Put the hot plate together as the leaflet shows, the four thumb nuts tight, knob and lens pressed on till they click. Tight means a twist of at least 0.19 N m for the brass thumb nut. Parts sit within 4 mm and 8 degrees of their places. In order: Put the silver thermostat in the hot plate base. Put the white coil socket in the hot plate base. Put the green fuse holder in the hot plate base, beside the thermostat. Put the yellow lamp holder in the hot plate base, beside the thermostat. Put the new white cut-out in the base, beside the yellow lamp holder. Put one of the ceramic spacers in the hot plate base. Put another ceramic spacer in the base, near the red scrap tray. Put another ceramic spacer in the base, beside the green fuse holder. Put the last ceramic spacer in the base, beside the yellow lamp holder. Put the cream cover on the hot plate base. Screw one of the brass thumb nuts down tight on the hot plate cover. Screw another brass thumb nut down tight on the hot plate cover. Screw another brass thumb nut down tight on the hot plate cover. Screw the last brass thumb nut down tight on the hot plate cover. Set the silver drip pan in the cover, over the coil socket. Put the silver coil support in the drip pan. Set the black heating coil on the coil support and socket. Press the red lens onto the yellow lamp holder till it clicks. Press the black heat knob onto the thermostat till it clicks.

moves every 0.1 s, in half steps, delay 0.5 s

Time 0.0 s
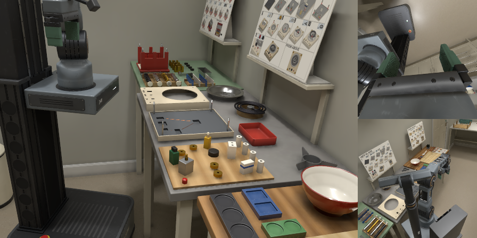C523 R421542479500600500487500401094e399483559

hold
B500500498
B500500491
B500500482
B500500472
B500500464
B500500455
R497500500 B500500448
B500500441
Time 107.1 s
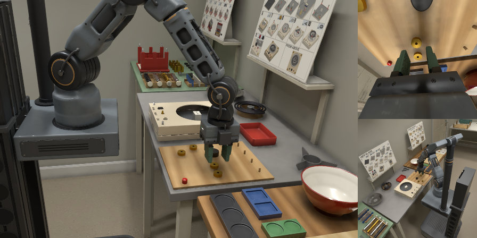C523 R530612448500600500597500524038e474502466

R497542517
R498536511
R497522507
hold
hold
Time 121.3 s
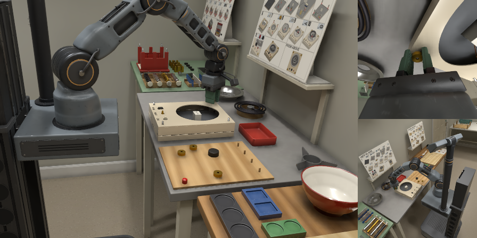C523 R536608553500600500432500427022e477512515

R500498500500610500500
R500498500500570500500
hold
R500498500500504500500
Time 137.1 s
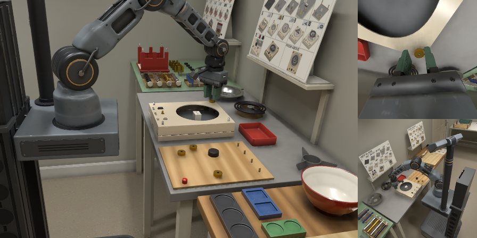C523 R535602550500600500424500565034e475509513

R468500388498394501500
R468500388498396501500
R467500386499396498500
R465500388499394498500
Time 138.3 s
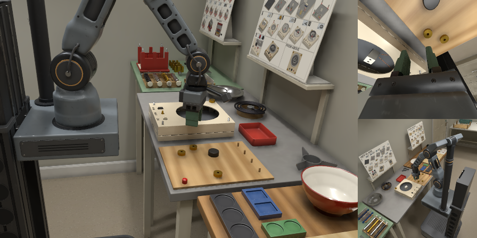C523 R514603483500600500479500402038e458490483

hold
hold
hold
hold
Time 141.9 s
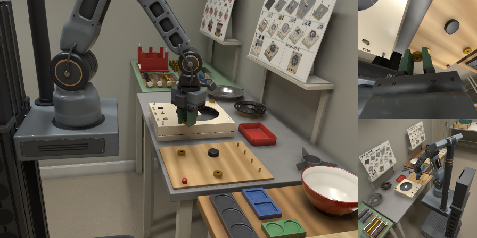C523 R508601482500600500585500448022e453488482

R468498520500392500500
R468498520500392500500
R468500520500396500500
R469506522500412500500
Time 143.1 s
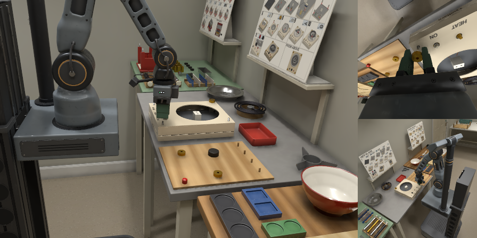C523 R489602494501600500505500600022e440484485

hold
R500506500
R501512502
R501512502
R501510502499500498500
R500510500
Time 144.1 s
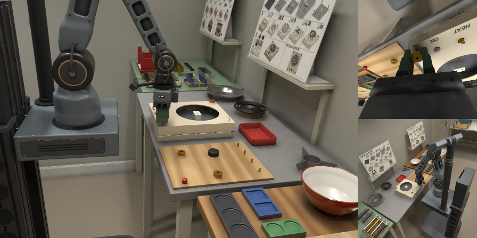C523 R489605495500600500504500600022e444485486

hold
R500506500
R500512500500508500500
R500510500500550500500
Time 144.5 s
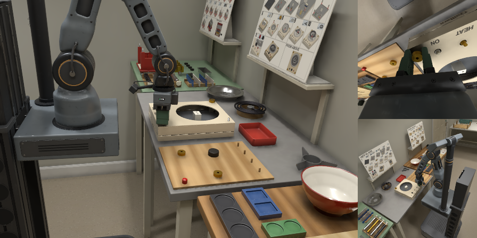C523 R490607495500600500504500600022e446485486

R500506500500594500500
R500506500501618502500
R500506500501624502500
R500506500501624502500
R500506500500624500500
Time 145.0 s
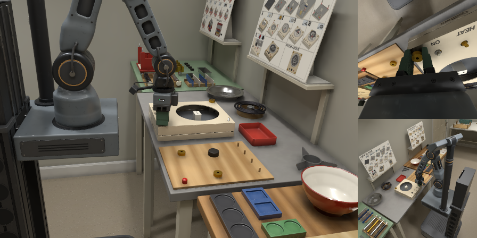C523 R490608495500600500506500600022e447486486

R500506500500624500500
R500506500501624502500
R500506500501624502500
R500506500500624500500
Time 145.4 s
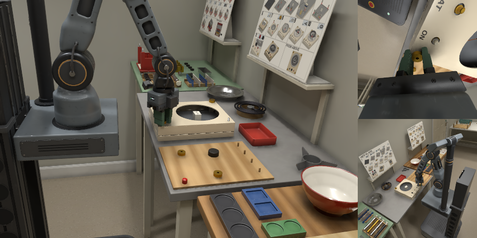C523 R490608495500600500573500568022e447486486

R500506500500624500500
R500506500502626499500
R500506500502626499500
R500504500501624502500
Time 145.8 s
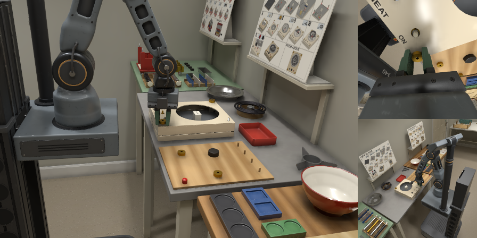C523 R490608495500600500599500486022e447486486

R500504500501624502500
R500504500502624499500
R500504500502624499500
R500504500500624500500
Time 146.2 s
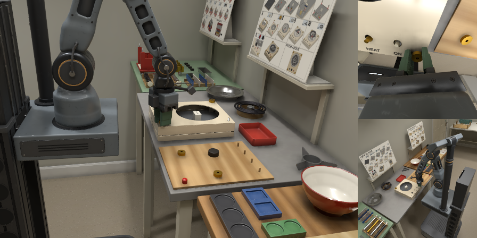C523 R490608495500600500550500414022e447486486

R500504500501624502500
R500504500502624499500
R500504500502624499500
R500504500500624500500
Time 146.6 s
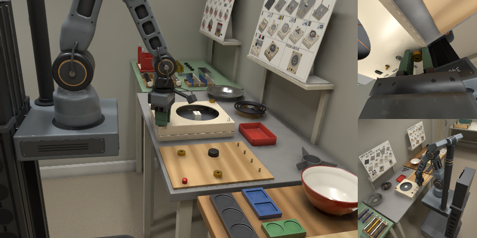C523 R490608495500600500464500407022e447486486

R500504500500624500500
R500504500500624500500
R500504500500626500500
R500504500502616499515
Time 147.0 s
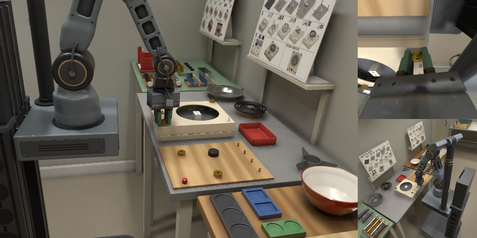C523 R490608495500600500405500469022e447486486

R500504500502574499509
R500504500500530500500
hold
hold
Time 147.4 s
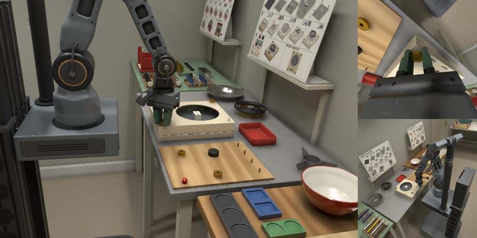C523 R490608495500600499417501555022e447486487

hold
hold
hold
R500500500500452500500
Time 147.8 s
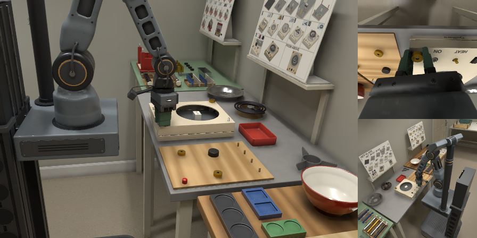C523 R489608495500600499458501591029e448486487

R500500500500404500500
R500500500500384500500
R500500500500384500500
R500500500500382500500
R500500500500382500500
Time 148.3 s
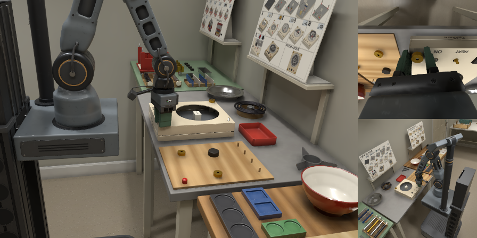C523 R490609495500600499456501590031e448486487

R500500500500382500500
R500500500500382500500
R500500500500382500500
R500500500500384500500
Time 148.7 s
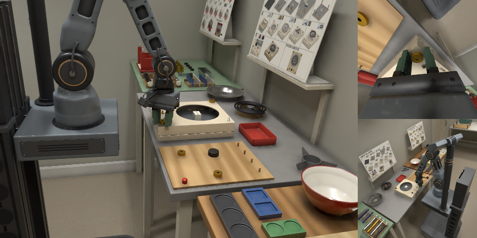C523 R489609495501600500404501528031e448486487

R500500500500384500500
R500500500500382500500
R500500500499382498500
R500500500499382498500
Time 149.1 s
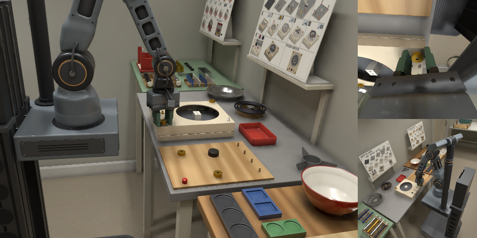C523 R489609495501600500416501445031e448486486

R500500500498382501500
R500500500498382501500
R500500500500382500500
R500500500500382500500
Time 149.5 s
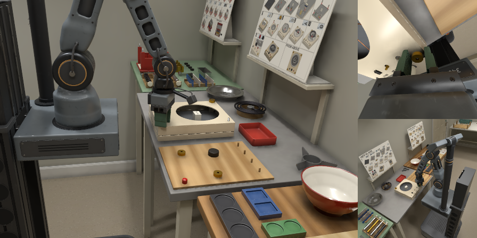C523 R489609495500600501486501401031e448486486

R500500500500384500500
R500500500500384500500
R500500500500382500500
R500500500500390500469
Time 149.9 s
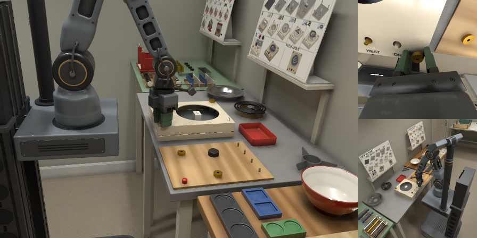C523 R489609495500600500566500425031e448486487

R500500500500430500500
R500500500500474500500
hold
R500500500500500500500
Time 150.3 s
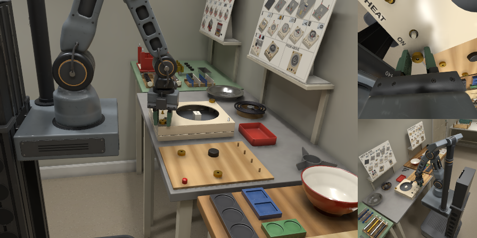C523 R489609495500600500600500500031e448486487

hold
R500500500500508500500
R500500500500548500500
R500500500500590500500
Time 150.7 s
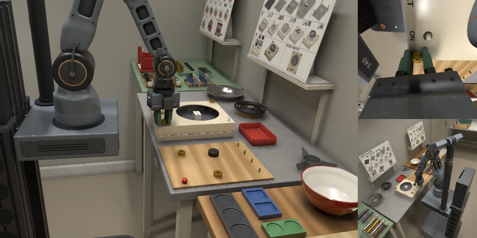C523 R489609495499600500591501541023e448486487

R500500500500612500500
R499500498500618500500
R499500498500618500500
R499500498500618500500
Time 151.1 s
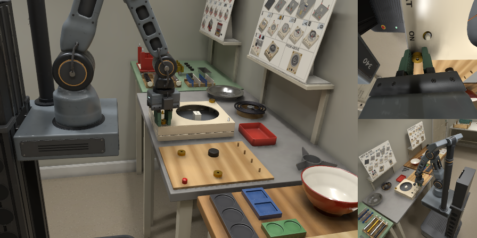C523 R489609495499600500593501536022e448486487

R499500498500618500500
R499500498500618500500
R499500498500616500500
R498500501500616500500
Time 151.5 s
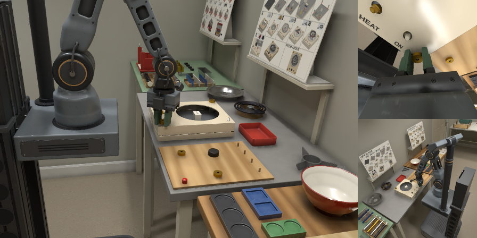C523 R490609495500600500590500457022e448486487

R498500501500618500500
R498498501500618500500
R498498501500618500500
R498498501502618499500
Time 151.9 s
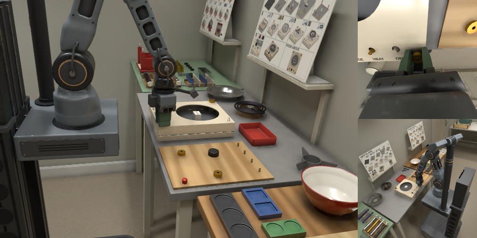C523 R490609495500600500527500404022e448486487

R498498501502618499500
R498498501502618499500
R498498501500618500500
R498498501500618500500
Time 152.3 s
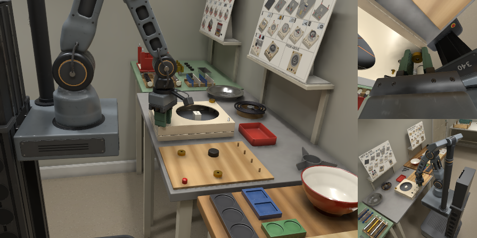C523 R490609495500600500445500416022e448486487

R500498500502616499500
R500498500502616499500
R500498500500618500500
R500498500500610500515
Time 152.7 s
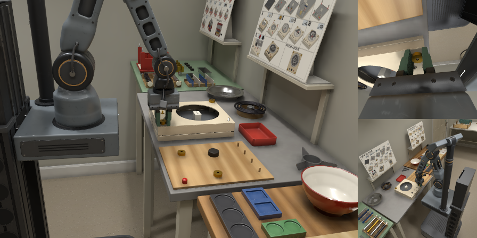C523 R490609495500600500401500487022e448486487

R501498502500570500509
R500498500500528500500
hold
hold
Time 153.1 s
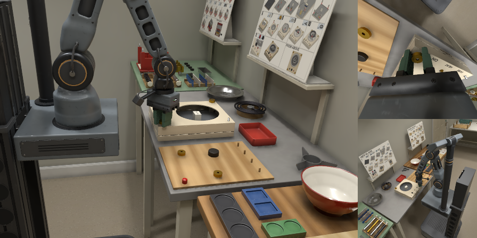C523 R489609495500600500425500566022e448486487

R500500500
hold
hold
R500500500500452500500
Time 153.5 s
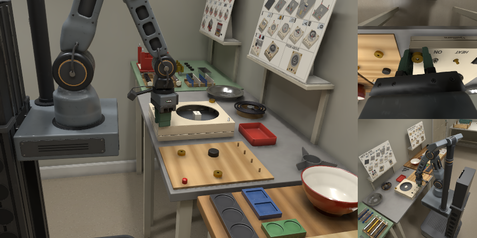C523 R489609495500600499459501591029e448486487

R500500500500404500500
R500500500500384500500
R500500500500382500500
R500500500500382500500
R500500500500382500500
R500500500500382500500
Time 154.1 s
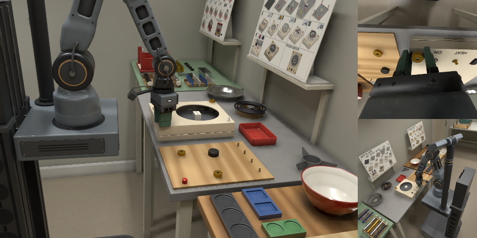C523 R489609495500600500448501585031e448486487

R500500500500384500500
R500500500500384500500
R500500500500382500500
R500500500500382500500
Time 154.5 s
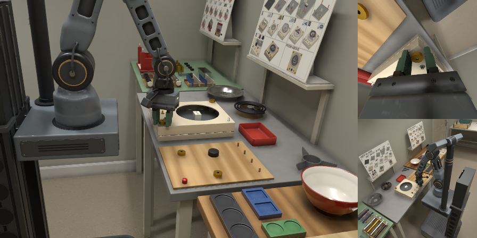C523 R489609495500600500401500517031e448486487

R500500500500382500500
R500500500500382500500
R500500500500382500500
R500500500499382498500
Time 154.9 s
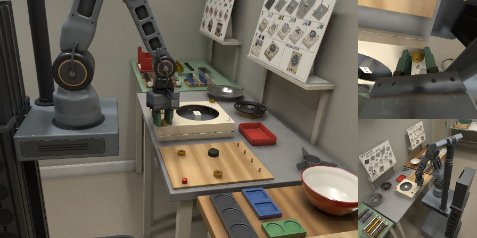C523 R489609495500600500422501437031e448486486

R500500500499382498500
R500498500500382500500
R500500500500384500500
R502500499500384500500
